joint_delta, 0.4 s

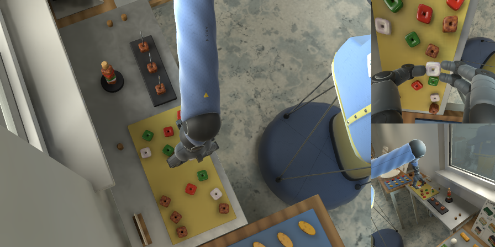R joints 110 12 -116 110 -63 10 -13, 654 64 58, 0 0 -100, -95 -32 0, 28, tips 0 -26 158, 15 25 160, -15 24 160. Torso joints 623. Base. Camera 717 325 1342, -4 -28 -96, -99 15 0

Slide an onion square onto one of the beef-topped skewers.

R553578489526489540455485t500503499i500497499m500498500 B500500500
